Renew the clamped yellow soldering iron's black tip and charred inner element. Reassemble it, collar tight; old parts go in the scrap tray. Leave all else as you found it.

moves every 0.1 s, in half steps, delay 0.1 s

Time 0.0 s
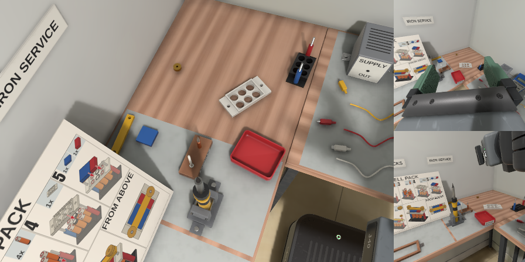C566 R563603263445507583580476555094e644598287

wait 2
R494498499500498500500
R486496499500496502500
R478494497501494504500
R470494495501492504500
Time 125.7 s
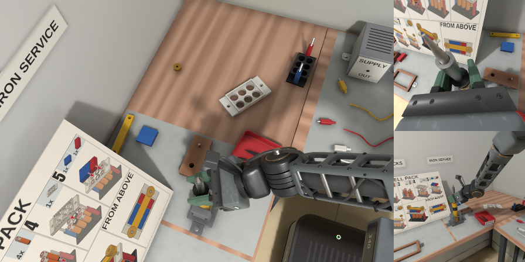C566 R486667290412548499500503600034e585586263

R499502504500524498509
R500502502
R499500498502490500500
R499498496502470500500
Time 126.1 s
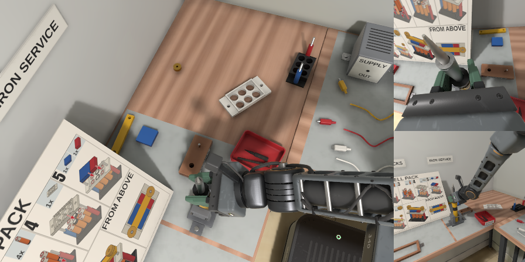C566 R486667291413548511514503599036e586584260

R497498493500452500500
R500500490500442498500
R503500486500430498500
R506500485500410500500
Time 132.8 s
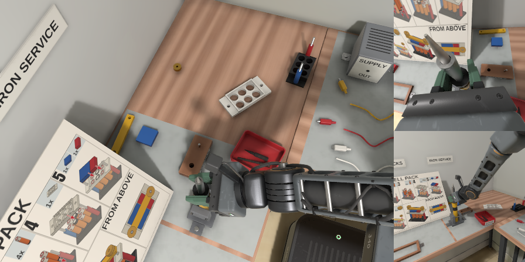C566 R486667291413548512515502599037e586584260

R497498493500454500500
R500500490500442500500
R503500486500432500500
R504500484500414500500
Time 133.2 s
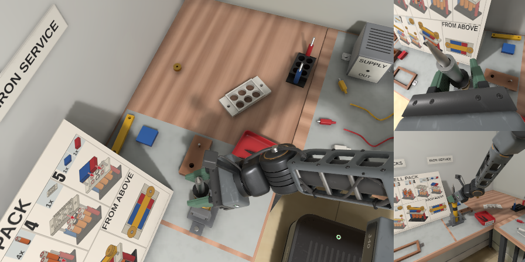C566 R486667289413548487486502599043e584586264

R508500483500396500500
R513504487500388498500
R519502488500388498500
R518502492500396500500
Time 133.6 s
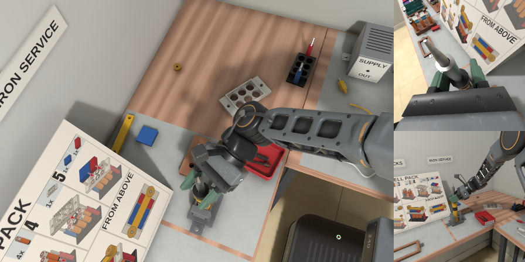C566 R487666286441547434426502567043e573596277

R515502495498410500500
R511500496498432500500
R509498496498452500485
R507498497500474502500
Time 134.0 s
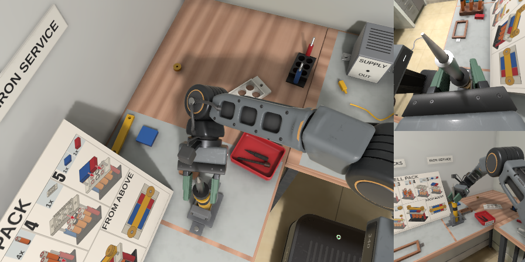C566 R490666285493546412400503509043e559613285

hold
R498500500500510500500
R496500499500528500500
R492500500498550500500
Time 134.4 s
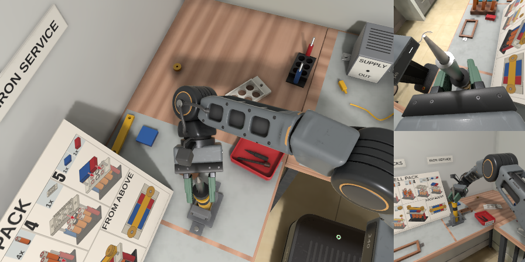C566 R490666285501546411400502500034e557615285

R489500502498568500500
R487500503500580500500
R487500505500586500500
R486500509500592500500
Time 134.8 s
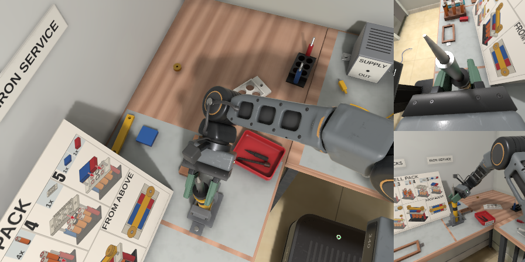C566 R488666285463546419410502543034e567603282

R487500511500594500500
R489500512500592500500
R491500514500588500500
R495500513500580500500
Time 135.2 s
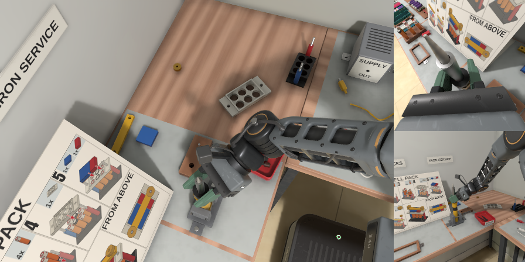C566 R486667288422547459455503589034e580590271

R497500514500572500500
R498500510500556498500
R498502508500540498510
R499502504500524498500
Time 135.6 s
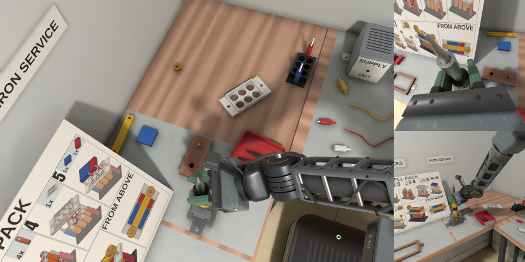C566 R486667290412548502504502600034e585585262

hold
R498500500500492500500
R497500495500472500500
R499500494500454500500
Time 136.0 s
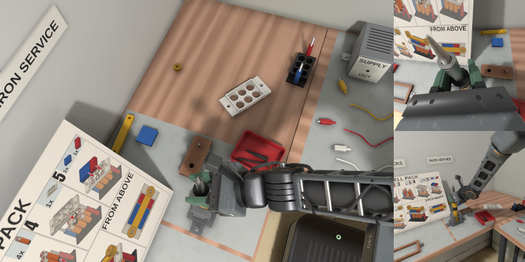C566 R486667290413548509512502599041e586585260

R502500490500442500500
R503500486500430498500
R506502483500410498500
R510502484500394498500
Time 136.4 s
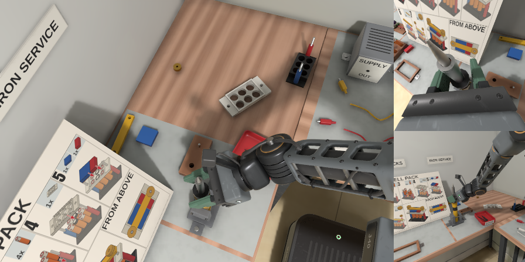C566 R486666288415547475472502596044e583587267

R515504487500388498500
R519502490500390500500
R518502492500398500500
R515500495498412500500
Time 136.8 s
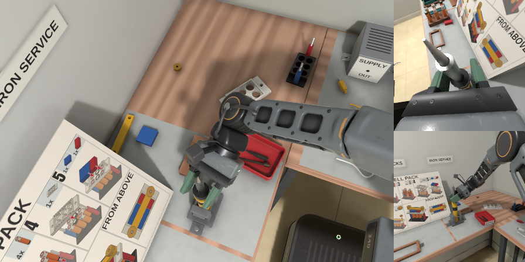C566 R488666286457547423413502550044e569600280

R511500496498434500500
R509498498500454500484
R504498499500476502500
R502498499500490502500
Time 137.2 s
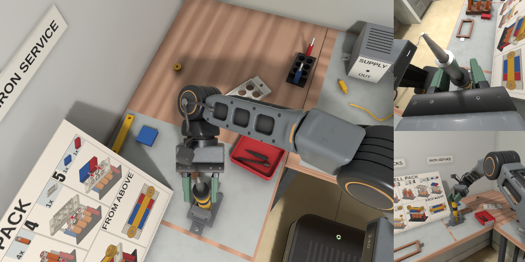C566 R491666285500546411400503501044e558615285

R500500498498496500500
hold
hold
hold
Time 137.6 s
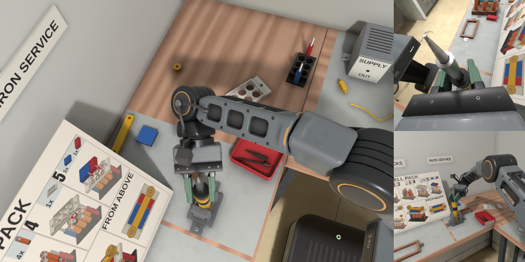C566 R491666285504546411400502496034e556617285

hold
R500500500500514500500
R496500499500530500500
R492500500500548500500
R489502502500564500500
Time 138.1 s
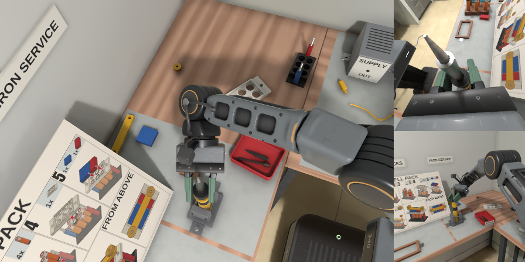C566 R490666285492546412401502510034e559613285

R487502503500580500500
R487500505500588500500
R486500507500590500500
R488500509500590500500
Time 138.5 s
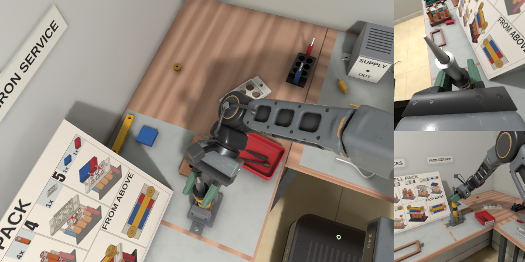C566 R488666286446547430422503562034e570599279

R489500512500592500500
R491500514500590500500
R493500513500582500500
R495500513500572500500
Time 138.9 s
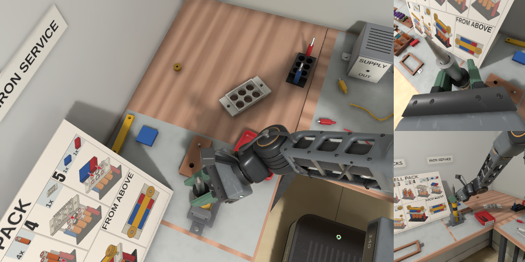C566 R486667289415547477475503597034e582588268

R498502510500556500500
R498502508500540500510
R499502504500526500500
R500502502500514500500
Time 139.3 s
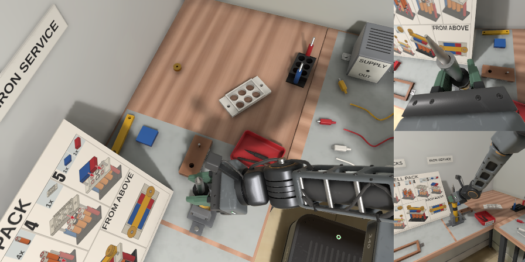C566 R486667291413548509511502599034e586585261

R498502500500494500500
R497500495500474500500
R497498493500454500500
R500500490500440500500
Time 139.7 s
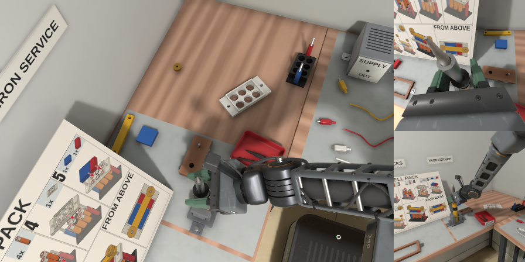C566 R486667290412548501503502600044e586585261

R503502488500430500500
R506502485500414500500
R510500482500398500500
R514502485500388498500
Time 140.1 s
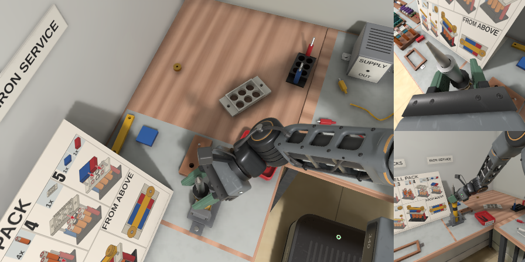C566 R486666287424547454450503586044e580589270

R517502490500388498500
R518502494500396500500
R517500496500410502500
R513500497500432500500
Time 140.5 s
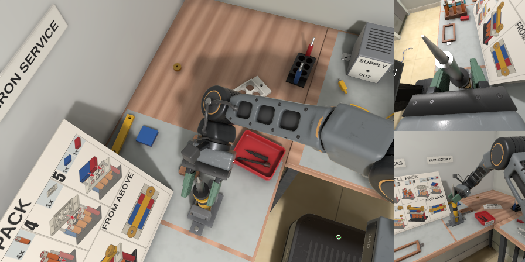C566 R489666285477546414404503527044e565605282

R507500496500454500484
R505498497498474500500
hold
R498500500500510502500
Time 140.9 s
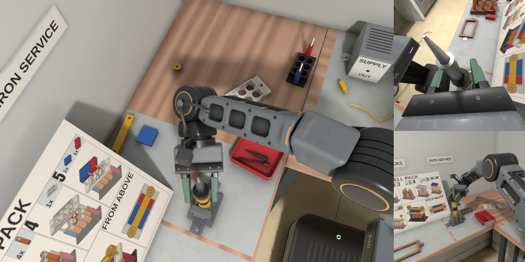C566 R491666285503546411400503498044e557616285

R494500501500528502500
R494500501500550500500
R489500502500566500500
R487500505500580500500
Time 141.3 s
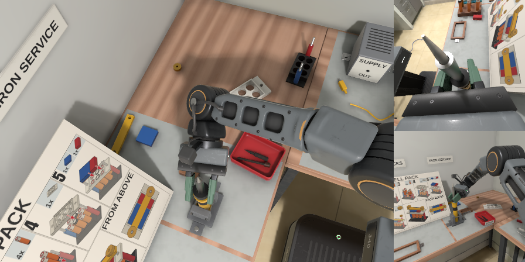C566 R489666285481546413403502523034e561610284

R486500507500588500500
R486500509500592500500
R487500511500592500500
R489500512500592500500
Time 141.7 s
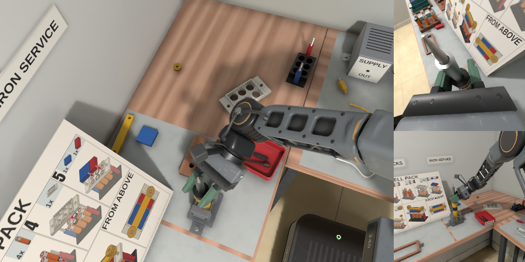C566 R487667287434547441434503575034e574595277

R492500515502588500500
R495500513502580500500
R497500514500570500500
R500500510500556498500
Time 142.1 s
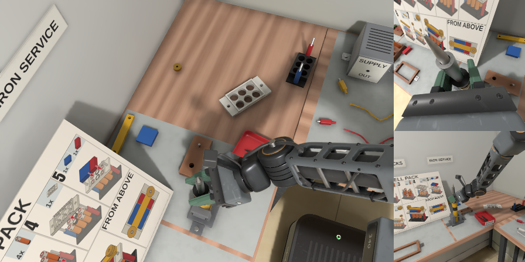C566 R486667289413547489489503599034e584586265

R500500508500540498510
R501500504500524498500
hold
R499500498500490500500
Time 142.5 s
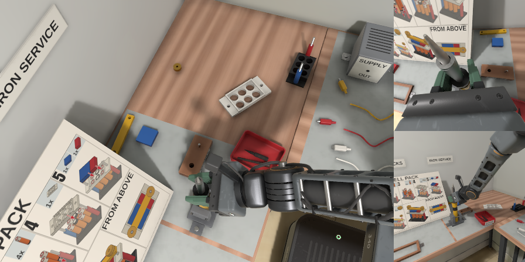C566 R486667291413548512514502599034e586585260

R499498496500472500500
R499500494500454498500
R500500490500442498500
R503502486500428500500
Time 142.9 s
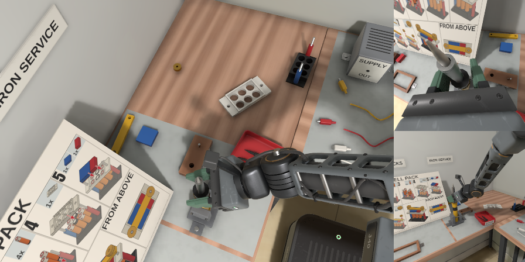C566 R486667290413548491491502600044e585585263

R506502483500410500500
R510502484500396498500
R513502487500390498500
R519502490500390500500
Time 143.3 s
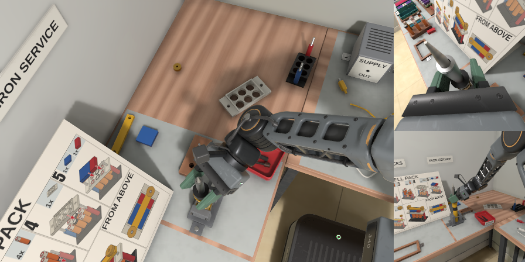C566 R487666286436547439432503573044e577592274

R518502492500398500500
R515502495500410500500
R511500496498432500500
R509498498498456500484
